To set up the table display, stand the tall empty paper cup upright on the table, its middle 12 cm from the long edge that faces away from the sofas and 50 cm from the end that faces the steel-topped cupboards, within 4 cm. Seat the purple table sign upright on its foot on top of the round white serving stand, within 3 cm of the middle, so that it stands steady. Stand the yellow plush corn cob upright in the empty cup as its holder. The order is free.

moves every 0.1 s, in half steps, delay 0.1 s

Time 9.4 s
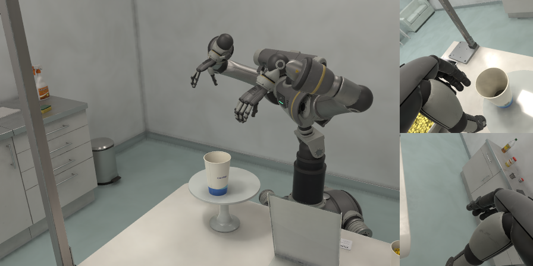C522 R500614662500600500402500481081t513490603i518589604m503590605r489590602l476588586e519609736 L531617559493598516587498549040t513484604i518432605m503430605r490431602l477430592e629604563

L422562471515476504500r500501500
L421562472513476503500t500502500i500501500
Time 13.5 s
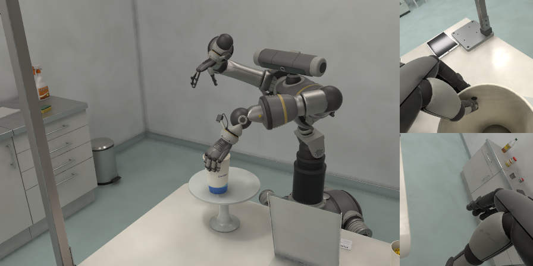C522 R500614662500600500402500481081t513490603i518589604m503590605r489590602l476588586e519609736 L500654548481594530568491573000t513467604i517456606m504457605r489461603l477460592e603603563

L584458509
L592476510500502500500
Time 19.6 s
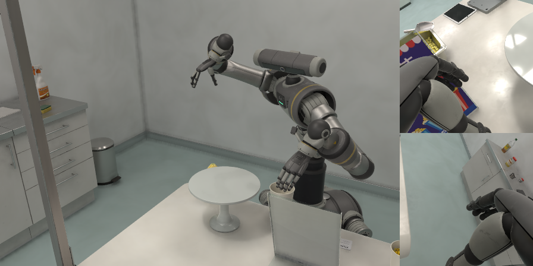C522 R500614662500600500402500481081t513490603i518589604m503590605r489590602l476588586e519609736 L564664534487595530569487571070t512502605i518420605m503420606r489419603l477420590e641672566

L498438422500498494500
L499442421500498494500
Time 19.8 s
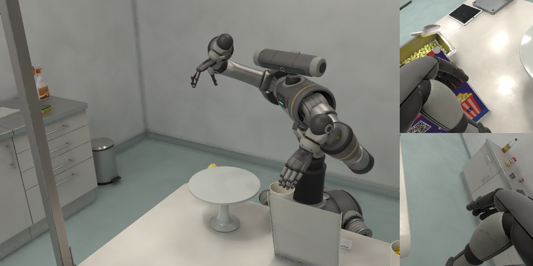C522 R500614662500600500402500481081t513490603i518589604m503590605r489590602l476588586e519609736 L564657525490595529569485571070t512502604i518420605m503420606r489419603l477419589e637664562

L500446416499498492500
L498452412499498492500
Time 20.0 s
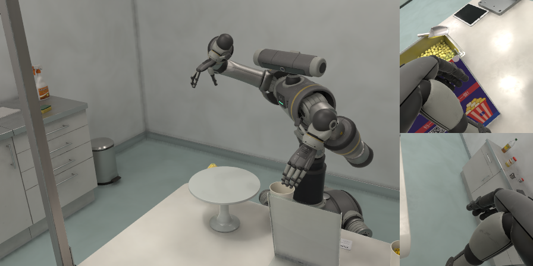C522 R500614662500600500402500481081t513490603i518589604m503590605r489590602l476588586e519609736 L564650516492595529568484572070t512502605i518420605m503420606r489419603l477419589e634656558

L498462409499498492500
L497476408499498489500
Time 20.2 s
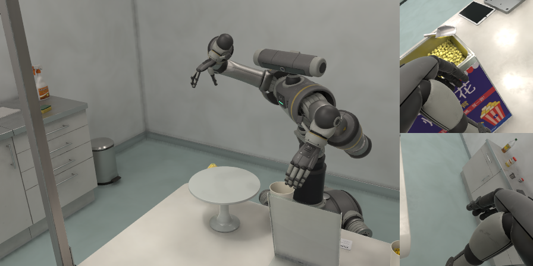C522 R500614662500600500402500481081t513490603i518589604m503590605r489590602l476588586e519609736 L564645506495595530567481572070t512502605i518420605m503420606r489419603l477419589e630645556

L498492419499498492500
L499504433498498496500
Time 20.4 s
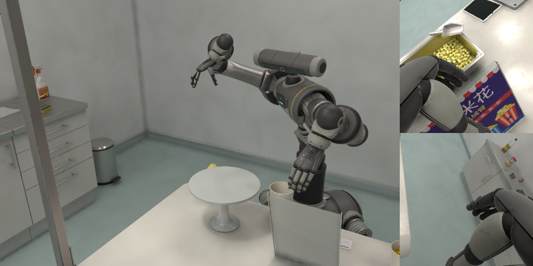C522 R500614662500600500402500481081t513490603i518589604m503590605r489590602l476588586e519609736 L564643497499595530566478572070t512502605i518420605m503420606r489419603l477419589e625633555

L499514439498498496500
L499524455497498495500
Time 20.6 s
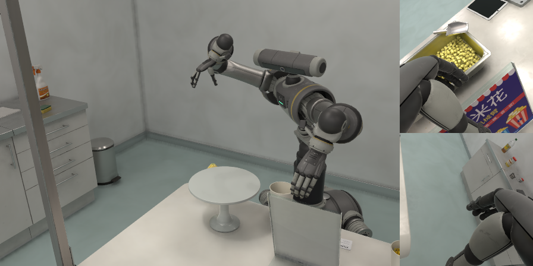C522 R500614662500600500402500481081t513490603i518589604m503590605r489590602l476588586e519609736 L564644490500595530565477573070t512502605i518420605m503420606r489419603l477419589e619625556

L499532473497498495500
L502524486500498497500
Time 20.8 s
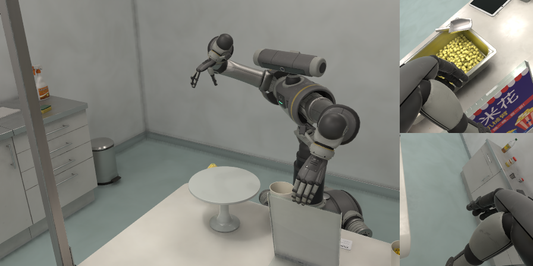C522 R500614662500600500402500481081t513490603i518589604m503590605r489590602l476588586e519609736 L564647486502596529564476573070t512502605i518420605m503420606r489419603l477419589e612620556

hold
hold
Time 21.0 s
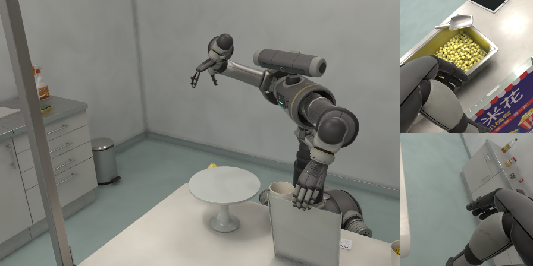C522 R500614662500600500402500481081t513490603i518589604m503590605r489590602l476588586e519609736 L564649484502595530563476573070t512502605i518420605m503420606r489419603l477419589e610620557

L503520503t500499500i500501500m500501500l500501501
L505544507t500495500i500504500m500504500r500504500l500504502
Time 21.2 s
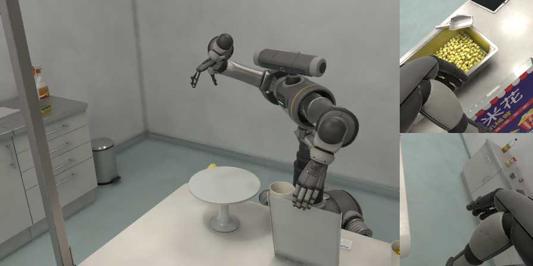C522 R500614662500600500402500481081t513490603i518589604m503590605r489590602l476588586e519609736 L564649485502596529563476574070t512502605i518420605m503420606r489419603l477419589e610620557

L507554511t500492500i500508500m500508500r500507500l500507502
L505554512t500490500i500510500m500510500r500510500l500509502
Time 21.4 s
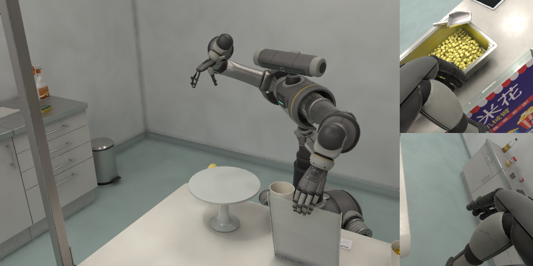C522 R500614662500600500402500481081t513490603i518589604m503590605r489590602l476588586e519609736 L565655486502596529563476574064t512499605i518422605m503422606r489421603l477421590e614624556

L505548510t500489500i500511500m500511500r500511500l500510501
L505538507t500489500i500511500m500511500r500511500l500510500
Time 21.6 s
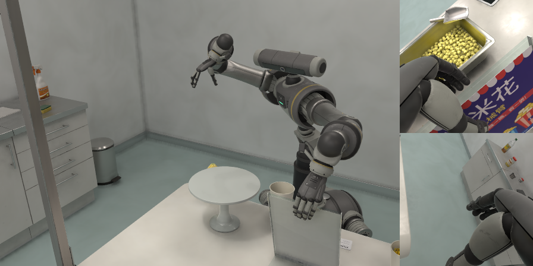C522 R500614662500600500402500481081t513490603i518589604m503590605r489590602l476588586e519609736 L565661487502596529563476574052t512493605i518429605m503429606r489428603l477428592e619629555

R500500500 L503522505t500490500i500511500m500511500r500511500l500510500
Lt500492500i500505500m500505500r500505500l500504500
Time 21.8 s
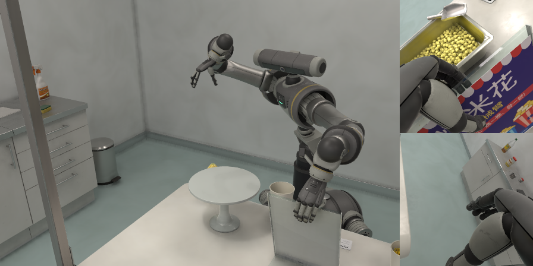C522 R500614662500600500402500481081t513490603i518589604m503590605r489590602l476588586e519609736 L566664488502596529563476574038t512487605i518436606m503436606r489435603l477435592e622633555

Lt500497500i500504500m500504500r500504500l500503500
Li500501500m500501500
